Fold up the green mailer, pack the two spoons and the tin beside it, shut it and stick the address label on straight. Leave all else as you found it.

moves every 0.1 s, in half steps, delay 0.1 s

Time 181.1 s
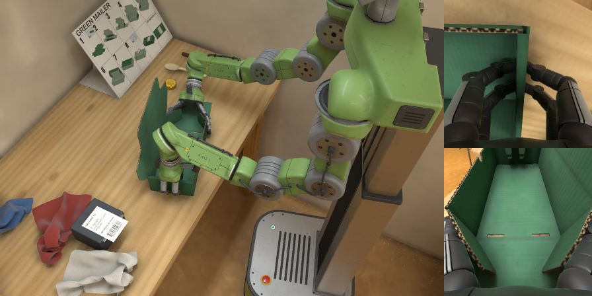C552 R473817520487545412401500515126t518419642i518585639m482580642r482420642e542759539 L464816455499600500485500401004t518512644i518492642m482492643r482512643e536762428

Rt500506503i500492504m500493503r500507503 Lt500486493i500522487m500523487r500476488
Rt500505502m500494502r500506502 Lt500485493i500523486m500524486r500475487
Rt500503501i500495502m500497501r500503501 L505504497t500487494i500521488m500522488r500478489
Rt500502501i500498502m500499501r500501500 L506504500t500494498i500509496m500510496r500490497
Lt500501500i500500501m500500501r500500501
Rt500504502i500496503m500497502r500504502 Lt500501500i500499500m500499500r500501500
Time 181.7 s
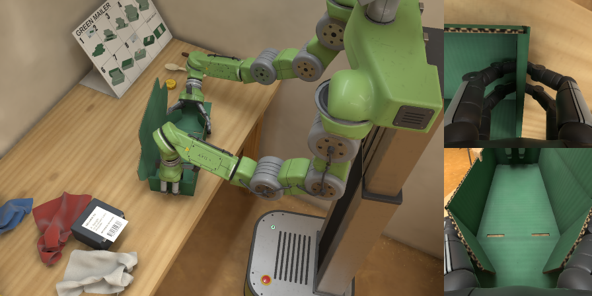C552 R473817520487545412401500515126t518419642i518585639m482580642r482420642e542759539 L464816455499600500485499401004t518512644i518492642m482493643r482512643e537762428

Rt500503502i500495503m500498501r500502502 L504502499t500499500i500501500m500501500r500499500
Rt500502501i500496502m500499500r500501501 L504488499t500499499i500500499m500500499r500499499
Rt500501501i500498501m500501499r500499500 L502470499t500500499i500499499m500499499r500499499
Ri500499500m500502499r500499499 L502450499500500500500t500508500i500490501m500489501r500507500
Rt500501501r500498499 L503438497t500505501i500492503r500504501
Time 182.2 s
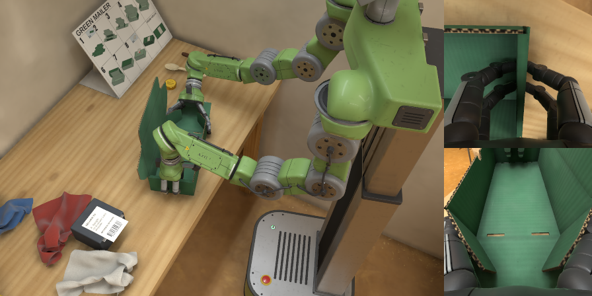C552 R473817520487545411401500515126t518418642i518586639m482580642r482419643e542759539 L465813455499600500485499401009t518515644i518490642m482491644r482515644e537761428

Rt500501500i500499500 L502434494t500511501i500485503m500483502r500510501
L501438490t500508502i500486503m500485502r500510502
Rr500499499 L496458474t500505501i500487502m500492501r500508501
Rr500501500 L494484459i500496501m500499501r500503501
Rt500504502i500494503m500496501r500504501 L497508464i500502500r500499500
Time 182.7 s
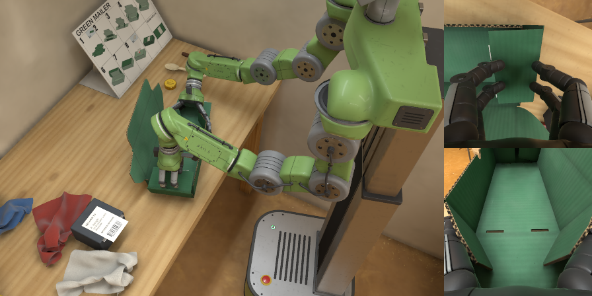C552 R473818520487545412401500515126t518418641i518588637m482582642r482418642e542759539 L464799453499600500485499401040t518527646i518471646m482471646r482528646e536755428

Rt500507503i500490505m500492503r500508503 L501518482r500498500
Rt500509504i500486507m500488505r500511505 L502522494i500504500
Rt500510504i500482508m500487505r500513505 L502526499
Rt500509504i500482508r500513505 L503526497i500501502
Rt500507503i500486507m500491504r500510504 Lm500497502
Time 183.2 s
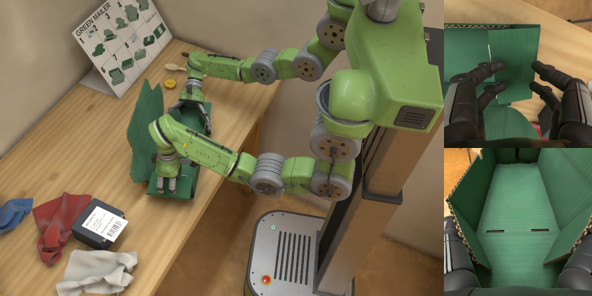C552 R473817520487545412401500515126t518421643i518587638m482578643r482421643e542759539 L463800449499600501484500401036t518527646i518475645m482475645r482527646e535756426

Rt500504502i500489505m500495502r500506502 Li500497503
Rt500502501i500494503m500498501r500502501 Lm500495502
Rt500501500i500499501m500499500r500499500 Li500495502
Rt501500500i500501500m500501500r500499500 Li500494503m500494502
Rt501499500m500502499r500498499 Li500494503m500494502
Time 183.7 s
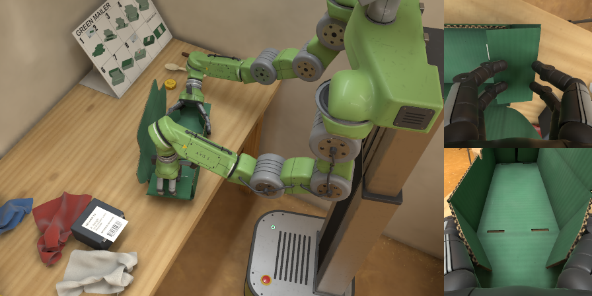C552 R473818520486545411401500515126t518420643i518583640m482578643r482421643e542759539 L463801449499600501484501401033t518527646i518477646m482476646r482527646e536756426

Li500493503m500493502
Ri500500499m500501499 Li500492503m500493502
Ri500501499m500502499
Rr500499499 Li500492502m500493502
Li500491502m500492502
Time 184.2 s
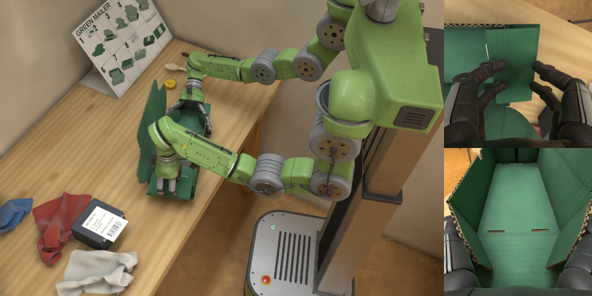C552 R473818520486545412401500515126t519419643i518585639m482580642r482419642e542759539 L463801449499600500485500401034t518527646i518476646m482475646r482527646e535756426

Ri500501500 Li500491502
Rt500500499r500499500 Lt500503500i500488502m500489502r500502500
Rr500499500 L505508495500498500500i500487502m500489502
Ri500501500 L508504492502496499500i500486502m500488502r500503500
Rt500503501i500498501m500498500r500503501 L506504491507498498500t500503500i500485501m500487501r500504500
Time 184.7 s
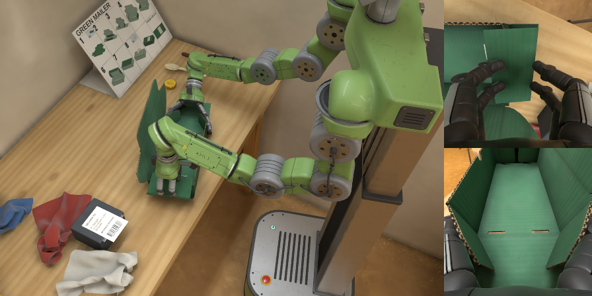C552 R473817520486545412401499515126t519418642i518587638m482582642r482418641e542759539 L463801448499600500485500401038t518528646i518474646m482473646r482527646e536756426

Rt500506503i500493503m500493503r500508503 L506506491513500497500t500503500i500488501r500504500
Ri500492504 L504510491523500498500t500505500i500488500m500490500r500505500e502512484
Rt500506503i500493503m500494503r500506503e500502500 L503512490532500496500r500504500e502516478
Rt500506503i500492504m500494503r500505503 L501514490538500496500t500505500i500492499m500496499r500505500
Rt500506503m500493503r500506503 L501516490545500495500i500497499m500500499
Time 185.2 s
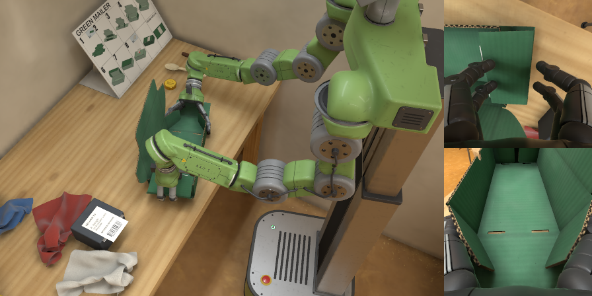C552 R473817520487545412401500515126t519420643i518585639m482578643r482422643e543760539 L464802446502598517486517403061t518534646i518457647m482458648r482533646e537758422

Rt500503501i500495502m500497501r500503501 L502518494549500494500i500506499m500504499
Rt500502501i500498501m500500499r500501500 L501516498551500493500t500500501i500502500m500501500
Rt500501500i500499500m500502499r500499499 L501510502550500492500i500505500m500505500
Rt499500500i500501500m500502499r500498499 L502504507545500495500i500505500
Rm500503499r500497499 L504498516528500497500m500504500
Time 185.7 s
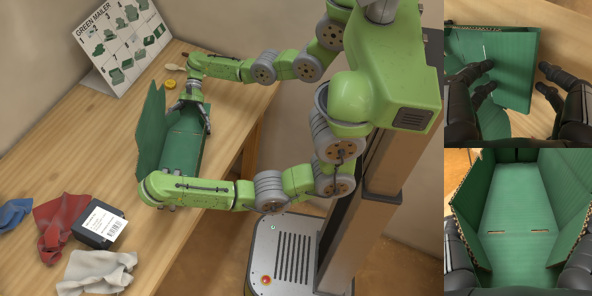C552 R473817520487545412401500515126t519421643i518585639m482578643r482422643e542760539 L464806446507584553488554416064t518537647i518457647m482458647r482537646e536760415

Rt500499500 L506496524t500501500r500501500
Ri500499501m500503499r500498499 L506496533491500502500
L507500535481500503500t500502499m500500499
Rr500499499 L507504537474500506500m500499500
Ri500498501 L507508535474500506500t500500499m500501500r500499500
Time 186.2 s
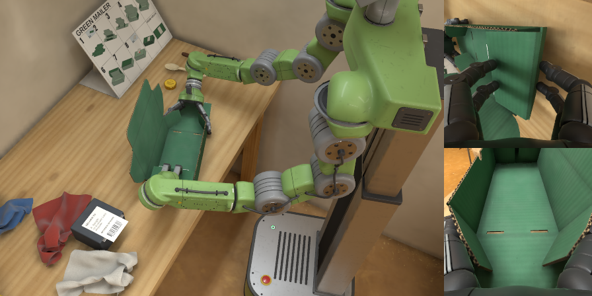C552 R473818520487545412401500515126t518418642i518589637m482582642r482419642e542760539 L465806453508579561489562422060t518538647i518462647m482462647r482538646e537761416

Rt500501500r500499499 L506508526479500503500t500499500i500502500m500502500r500498500
Rm500501499r500499500 L506508518485500502500t500494500i500509499m500509499r500491499
Ri500496502m500499500r500500501 L505506514489500501500t500493500i500509499m500509499r500490499
Rt500505502i500491504m500494502r500505503 L505506514492500500500i500508499m500508499r500490499
Rt500508504i500485508m500489505r500512505
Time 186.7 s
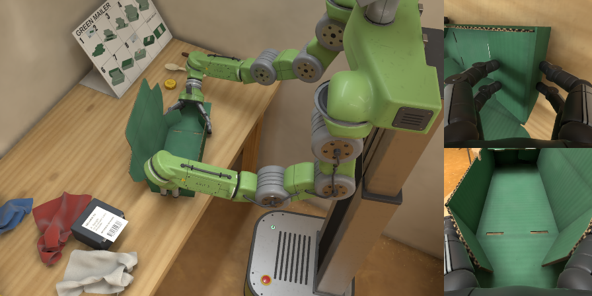C552 R473817520486545412401500515126t518418641i518590637m482582641r482417641e542759539 L466808459506589546487546412053t518536646i518468646m482468646r482536646e538761420

Rt500511505i500481509m500486506r500515506 Li500501500m500502500
Rt500511505i500480509m500486505r500515505 Li500499500m500499500r500494500
Rt500508503i500486506m500489504r500511504 Lt500498500i500497500m500498500r500496500
Rt500504502i500493503m500494502r500506502 Li500496501m500497501r500497501
Ri500497502m500496502r500504502 Lt500499500i500498500r500497500
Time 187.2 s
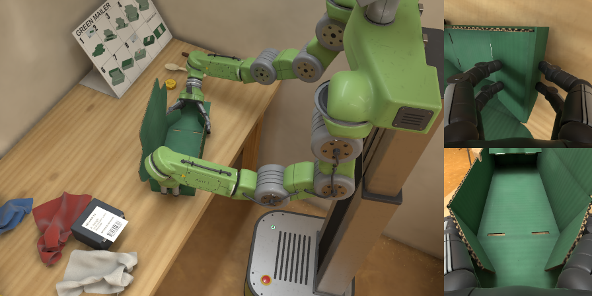C552 R473817521486544411401499515126t518422643i518583640m482578644r482422643e542759539 L466808459506590543487544411051t518536646i518469646m482470646r482536646e538761421

Rt501501501i500499501m500498501r500501501 Lt500499500i500498500m500497500r500498500
Rt501500500i500500501m500499500r500499500 Lm500498500
Rt501499500i500501500m500501500r500498499 L503504503500500500500t500499500m500499500r500498500
Rm500501499r500498499 L504506501493500502500i500501500m500501500r500499500
Rm500502499r500498499 L504510499485500502500t500494499i500508499m500508499r500492499
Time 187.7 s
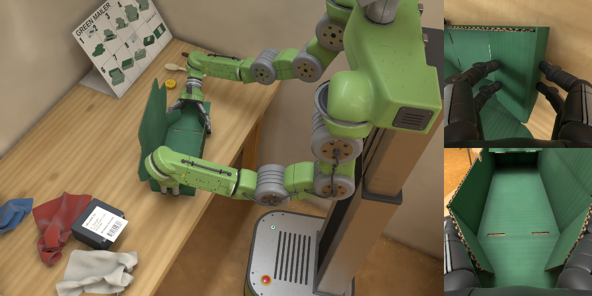C552 R473817520487544411401499515126t519419643i518586639m482580643r482420643e542759539 L466808460506590543487543411055t518537646i518466646m482467646r482537646e538761421

Rt500501500 L504514499483500502500t500493499i500509499m500509499r500491499
Ri500498501m500502499r500499499 L504516499483500502500i500508499m500508499r500491499
Rt500501500i500499500 L504518499483500502500t500494500r500492500
Rr500499499 L504518501483500502500i500504500m500504500r500493500
Rt500502501i500496502m500499501r500501501 L502516501483500502500t500493499i500506499m500506499r500490499
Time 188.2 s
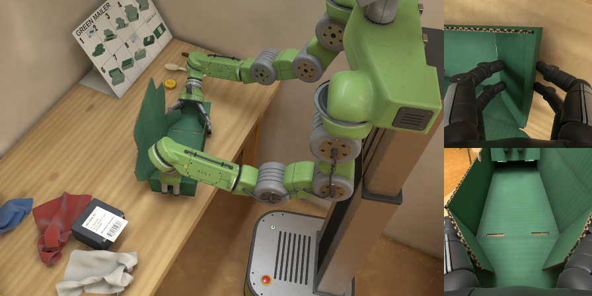C552 R473817520487545411401500515126t519418642i518588638m482582642r482418642e542759539 L466811459503596529486529405041t518531646i518474645m482474645r482531645e538761423

Rt500506503i500491505m500493503r500507503 L502514499485500502500t500492499i500508499m500508499r500489499
L502514499485500502500t500491498i500509498m500509498r500487498
L502514499487500501500t500491499i500509498m500509498r500487498
Rt500505502i500491504m500494502r500506502 L502514499489500501500t500490498i500509498m500509498r500486497
Rt500504502i500493504m500496502r500504502 L502516499489500501500t500490498i500509498m500509497r500486497
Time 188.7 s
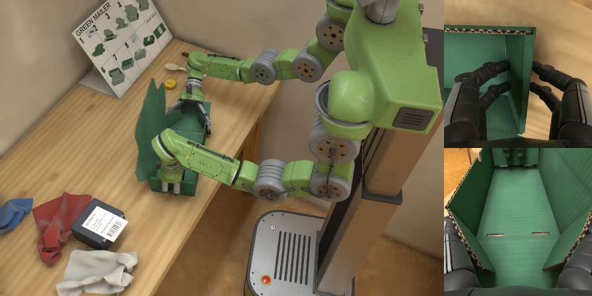C552 R473817520487544411401500515126t519420642i518587638m482579643r482420643e542759539 L466814458501599515486515402028t518525645i518481644m482482645r482525645e538761425

Ri500494503m500497501r500503501 L504518499485500500500t500490497i500510497m500510497r500485496
Rt500503502 L504518501484500500500t500490498i500510497m500510497r500485496
Rt500502501i500496502m500499500r500501500 L504514501485500500500t500490498i500509498m500509498r500484496
Rt500501501i500497502m500500501r500499500 L504510499492500500500t500490498i500507498m500507498r500484496
Ri500498502m500501500 L504506499t500489497i500507498m500508498r500483495
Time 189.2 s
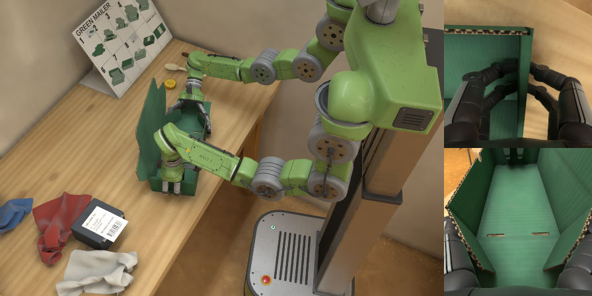C552 R473817520487544411401500515126t518419642i518586638m482580643r482420642e542759539 L465816456499600501486500401006t518515643i518494641m482494641r482515643e537761428

Ri500497502m500499501 L503504497t500489496i500509496m500509496r500483494
Rt500501500i500497501m500500499 L503504495t500489495i500511495m500511495r500482493
Ri500497501m500501499 L503504495t500489495i500513494m500513494r500482492
Ri500499501r500499500 L503502495t500488495i500514493m500515493r500481492
Ri500498501 Li500516492m500516492r500480491
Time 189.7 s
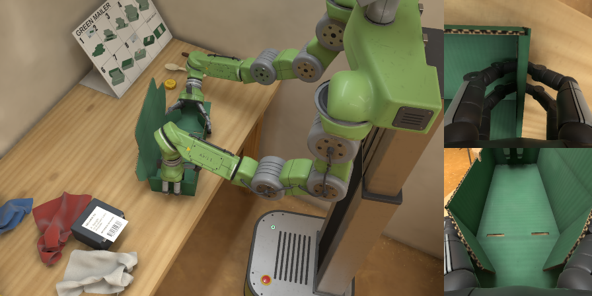C552 R473817520486544411401500515126t518418642i518587638m482580642r482419642e542759539 L465816455499600499486499401004t518513644i518493642m482493643r482513643e538761428

Rt500505502i500493504m500495502r500505502 Lt500487494i500517492m500517492r500479491
Ri500492504r500506502 Lt500486494i500518491m500518491r500478490
Lt500486493i500519490m500519490r500477489
Rt500504502i500492504m500495502r500505502 Lt500485493i500521489m500521489r500476488
Rt500506503i500490505m500493503r500507503 L503504497498500499500t500484492i500522488m500522488r500475487
Rt500507504i500489506m500491504r500509504 L503504497496500501500t500483491i500523487m500523487r500474486
Rt500508504i500488506m500490504r500510504 L503506497492502500500
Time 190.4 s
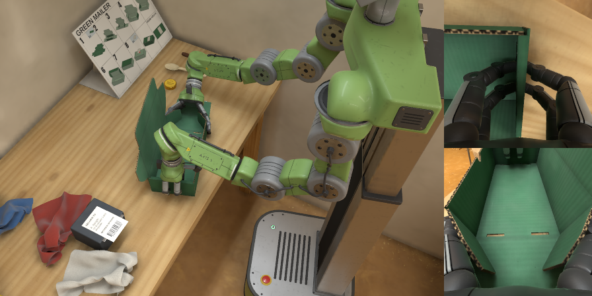C552 R473817520486544411401500515126t518420642i518586639m482579643r482420642e542760539 L465816455499600499487499401003t518512644i518493643m482493643r482512643e538761428

Rt500509504i500487506m500489504r500512504 L502508499489502501500t500482490i500525485m500525485r500472484
Rt500510504i500486506m500487505r500513505 L502510499487500501500
Ri500485506m500485505r500514505 L502514499485500500500t500481489i500526484m500526484r500470482
Rt500510504 L502518499485500500500t500480489i500527484m500527484r500469482
Rt500507503i500490504m500488504r500511504 L502520499485500500500t500479488i500527484m500527484r500468481
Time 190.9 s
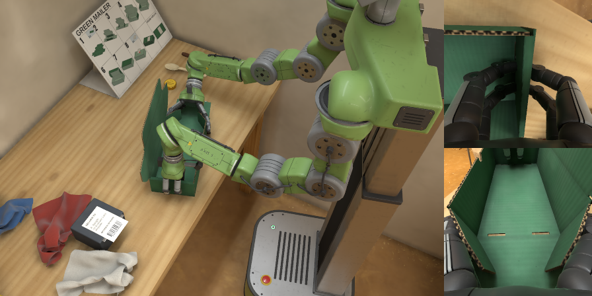C552 R473817520486544411401499515126t518422644i518582640m482578643r482422644e542759539 L465816455497599489486489402003t518512644i518493642m482493642r482512643e537761430

Rt500505502i500495503m500491504r500508503 L502522499487500501500t500478487i500528483m500528483r500467479
Rt501503501i500498501m500493502r500505501 Li500530481m500530480r500466479
Rt501501501i499500500m500496502r500502501 Lt500477486i500531480m500531479r500465478
Rt501500500i500501500m500497501r500499500 L503520495499500498500t500476485i500531479m500531478r500464476
Ri500501500m500498501r500499500
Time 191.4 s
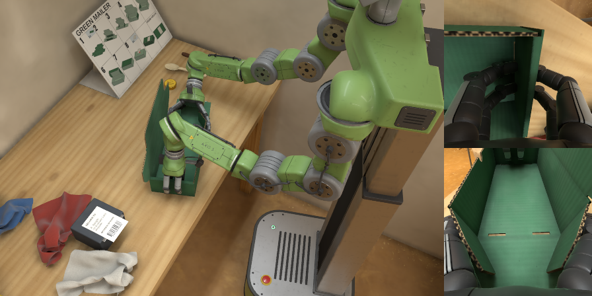C552 R473817520486544411401499515126t519422643i518583640m482579643r482422643e542759539 L465816455495598481487481403003t518513644i518494641m482494641r482513643e536761432

Rt499500500i500501500m500499501r500499500
Rt500499500i500501499r500499499
Ri500501499m500499500r500498499 L503518495501500496500t500478488i500527483m500528482r500467480
Ri500501499m500500499 L503518495507500496500t500482491i500523488m500523487r500472485
Rt500501500m500499500r500499500 L504516493511500497500t500485493i500519490m500519490r500476488
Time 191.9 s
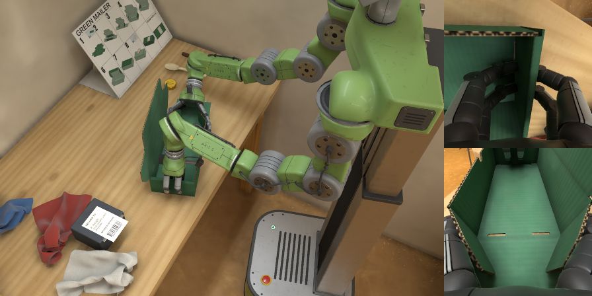C552 R473817520486545412401499515126t519419643i518586639m482580643r482420643e542759539 L465816455496598481487481403003t518513643i518494641m482494641r482513643e536761432

Rt500504502i500495503m500494503r500505502 L504516493516500496500t500487494i500516492m500517492r500479490
Rt500505502i500493503m500493503r500506502 L502516492518500494500t500489495i500514494m500515493r500481491
Rt500505502i500493504m500493503r500506502 L502516492516500496500t500489496i500513495m500514494r500482492
Rm500493503 L504516493511500497500t500490496i500512495m500513494r500483493
Rt500505502i500493504m500491504r500506503 L503516495r500484494
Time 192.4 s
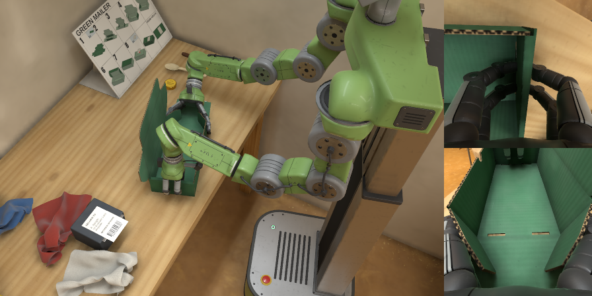C552 R473817520487545411401499515126t519421643i518585639m482579643r482421643e542759539 L465816455498600493487493401004t518513643i518493642m482493642r482513643e537761429

Rt500505502i500491504m500490504r500508503 Lt500491497i500512495m500512495
Rt500506503i500490505m500488505r500510504 Lr500485494
Rt500507503i500489505m500487505r500511504 Li500511495
Rt500508503i500489505m500485505r500513504
Rt500506503i500492504m500489504r500510504
